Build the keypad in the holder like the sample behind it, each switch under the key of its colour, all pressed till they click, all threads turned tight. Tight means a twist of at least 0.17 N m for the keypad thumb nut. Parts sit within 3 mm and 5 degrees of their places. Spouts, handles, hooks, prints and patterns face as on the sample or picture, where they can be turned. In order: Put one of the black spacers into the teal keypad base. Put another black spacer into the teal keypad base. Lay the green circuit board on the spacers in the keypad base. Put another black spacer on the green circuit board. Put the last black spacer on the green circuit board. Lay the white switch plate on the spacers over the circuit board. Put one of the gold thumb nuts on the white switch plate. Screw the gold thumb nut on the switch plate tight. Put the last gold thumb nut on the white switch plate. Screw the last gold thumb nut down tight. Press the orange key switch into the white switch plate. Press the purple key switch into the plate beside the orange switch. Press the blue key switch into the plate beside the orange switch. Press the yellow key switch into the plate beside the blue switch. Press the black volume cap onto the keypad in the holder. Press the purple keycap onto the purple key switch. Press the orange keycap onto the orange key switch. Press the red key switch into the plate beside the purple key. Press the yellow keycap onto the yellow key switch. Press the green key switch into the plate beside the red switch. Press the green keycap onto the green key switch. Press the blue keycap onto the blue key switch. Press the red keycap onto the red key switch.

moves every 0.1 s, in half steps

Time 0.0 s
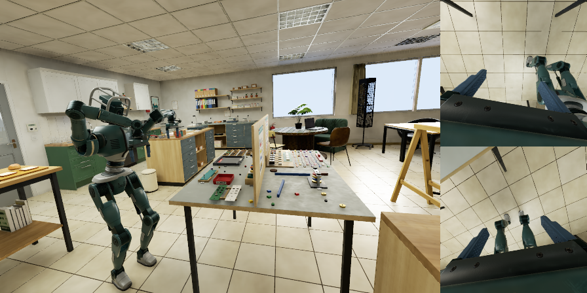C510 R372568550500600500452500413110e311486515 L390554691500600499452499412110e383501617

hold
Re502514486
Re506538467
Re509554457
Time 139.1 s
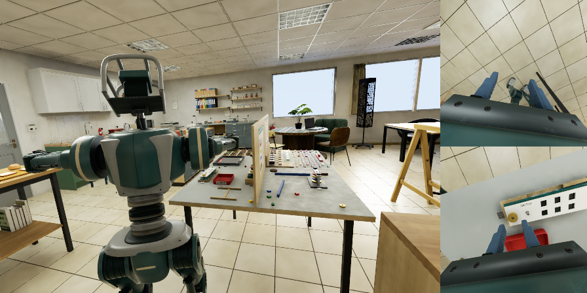C510 R467602580500600500531500595035e514545522 L309601535500600501588499547064e294542461

B487506500
R499500499 B474512501
B461518502
B451523502
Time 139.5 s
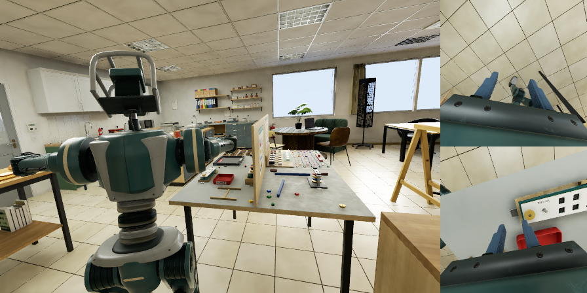C510 R463602568500600500531500595035e511545512 L305601523500600500588500547064e291542451

B446526502
B445526501
B448524501
B454521501
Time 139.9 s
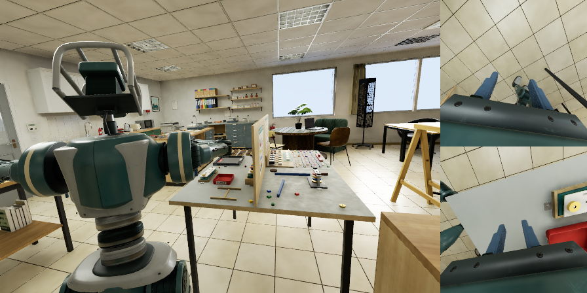C510 R454602544501600500531500595035e503545489 L297601498500600501588499547064e283542427

B463517502
B476511501
B489505500
B492500492
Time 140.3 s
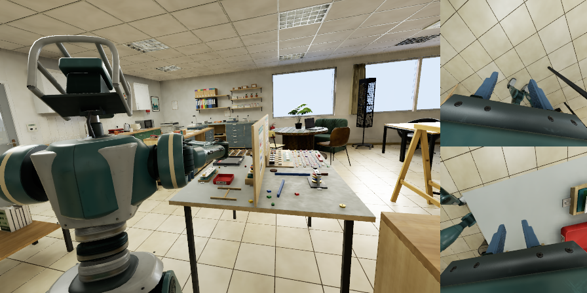C510 R451602534501600500530500595035e499545477 L294601488501600501588499547064e279542414

B483497478
B468496461
R503494494 B454496448
B444496437
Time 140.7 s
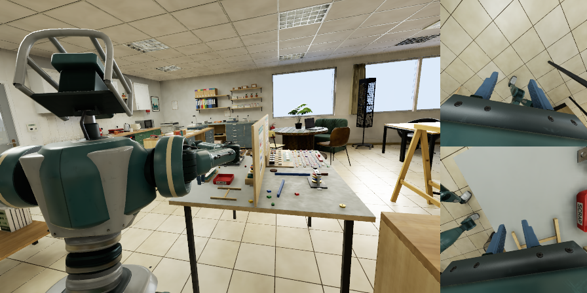C510 R472602515501600500542500591035e510545457 L310601488501600500593499537064e285542416

B438496430
B436496427
B437497428
B442497433
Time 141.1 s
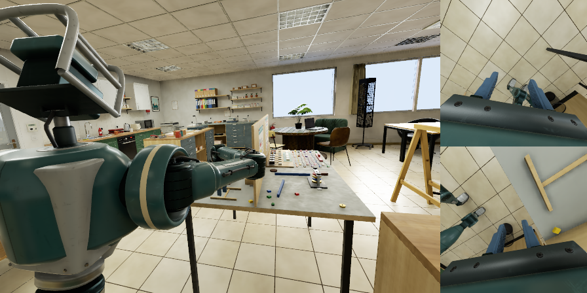C510 R501602473500600500560500580035e526545409 L337601481500600500599500516064e297542416

B451497442
B461497455
B474497469
B488498485
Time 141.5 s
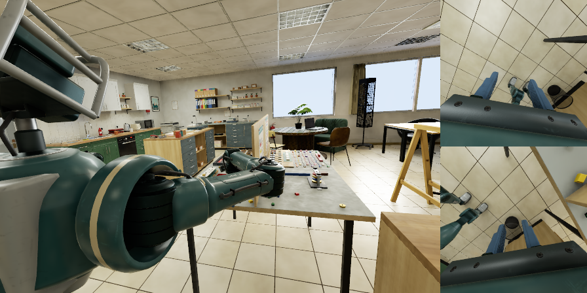C510 R513602446500600500569500572035e531545376 L352600474501600501600499504064e305542414

B505499489
B522497478
B538493458
B548489444
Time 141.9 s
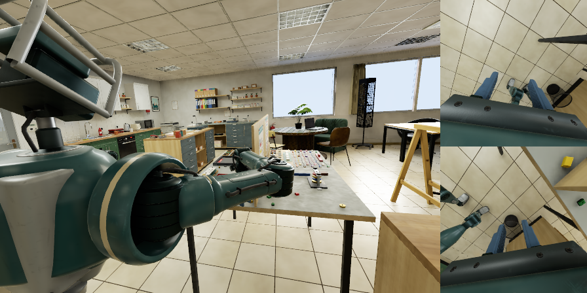C510 R527602447501600500575500566035e537545374 L369601488501600500600499496064e315542427

B552487439
B548488443
B538491455
B523495472
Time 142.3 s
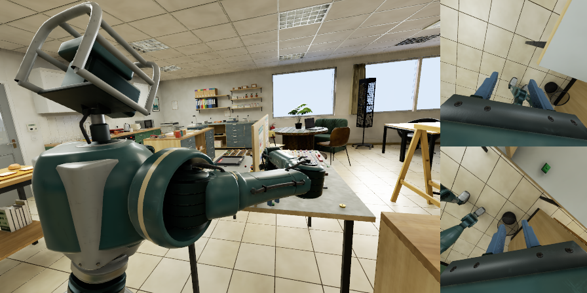C510 R553602445500600500583500555035e554545370 L401601508500600500598500482064e343542459

B510499491
B511501504
B523502509
B539503512
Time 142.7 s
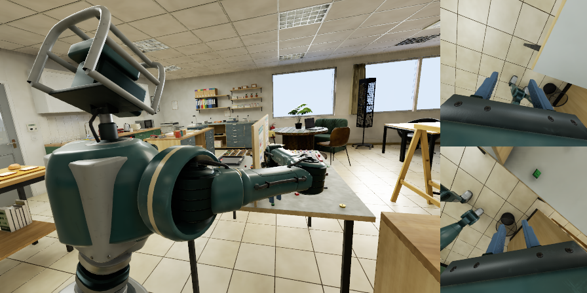C510 R557602452501600500583500555035e557545375 L406600515501600500598499482064e347542465

B552503514
B560504517
B564504518
B562504517
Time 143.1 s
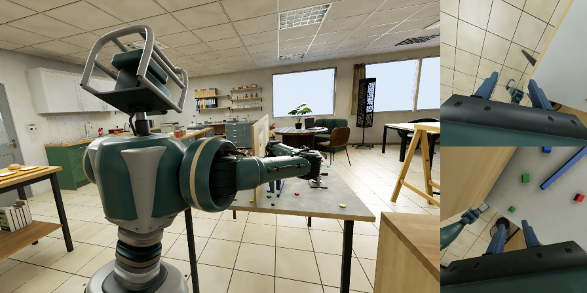C510 R564602480500600500581500559035e567545402 L410601536501600500599499487064e353542482

B559504516
B549504514
B538503511
B525501508
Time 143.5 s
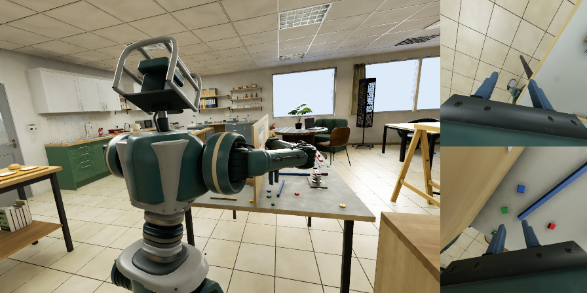C510 R569602503500600499578500562035e575545426 L412601552501600500600499490064e358542498

hold
hold
hold
hold
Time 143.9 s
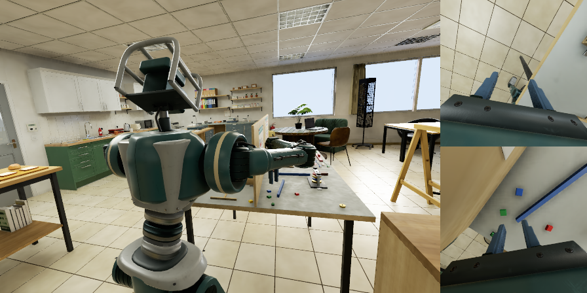C510 R569602503500600500578500562035e576545429 L412601552501600500600499491064e359542499

hold
hold
hold
B501500499
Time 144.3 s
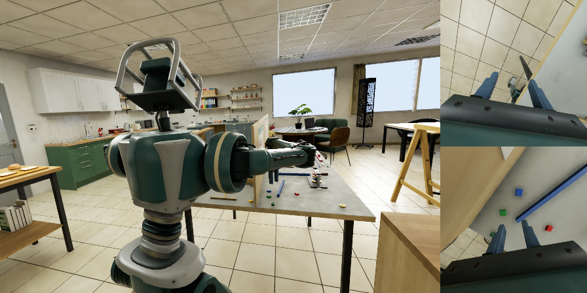C510 R569602504500600500578500562035e576545429 L412601553501600500600499491064e359542499

B509501492
B523503478
B539504464
B551504453
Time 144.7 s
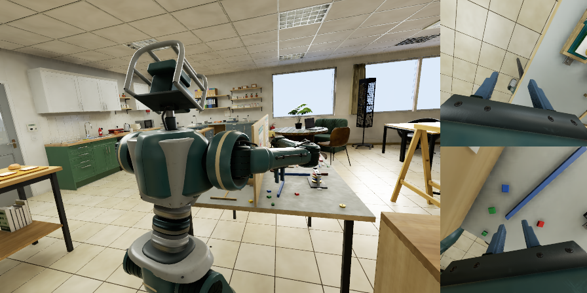C510 R580602505501600500583500556035e581545430 L427601566501600500599499483064e367542512

B555504449
B553504450
B544504459
B531503471
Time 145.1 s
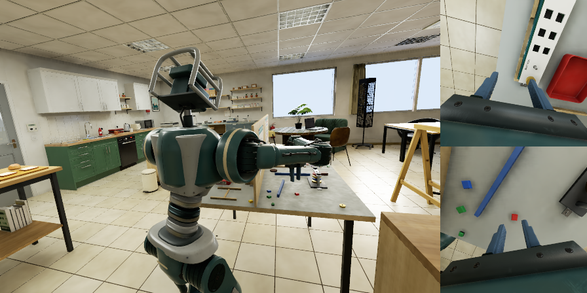C510 R601602507500600500589500545035e592545432 L458601587500600500596499470064e392542543

B514502486
hold
hold
hold
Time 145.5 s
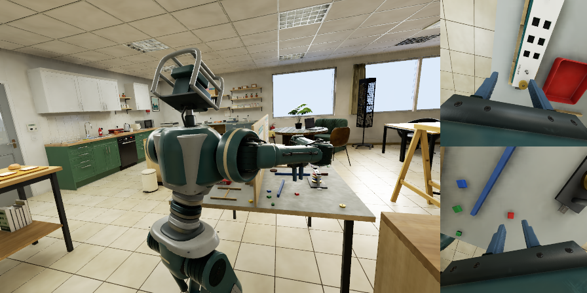C510 R602602506500600500590500544035e594545432 L460601588501600500595499469064e397542548

hold
hold
hold
R516502479500500500504
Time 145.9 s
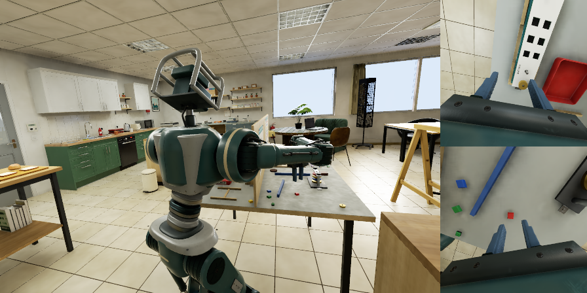C510 R602602506500600500590500544035e594545432 L461601588501600500595499469064e397542548

R536506457
R557508435
R565508426
R569510419500498500500
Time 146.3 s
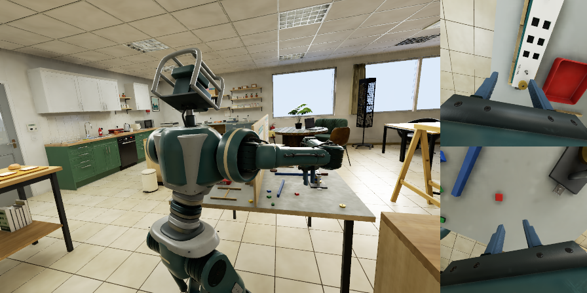C510 R614604492500600500590500544039e596545422 L461601589501600500595499469064e397542548

R570510418
R571510416
R574510416
R572514419
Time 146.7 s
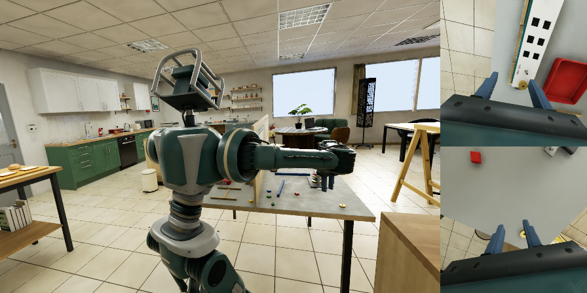C510 R629606475500600500589500545039e598545408 L461601589501600500595499469064e397542548

R566518425
R550530443500498500500
R531538463
R513530482
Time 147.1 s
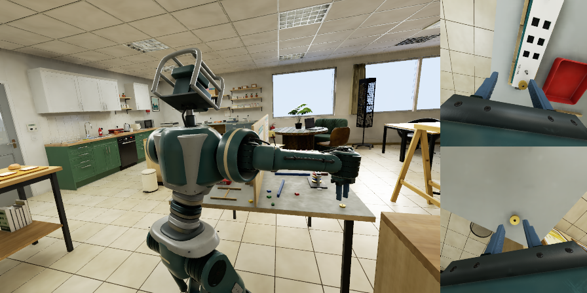C510 R638612464500600500589500545039e598547402 L461601589501600500595499469064e397542548

R505512494
hold
hold
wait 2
R500518503
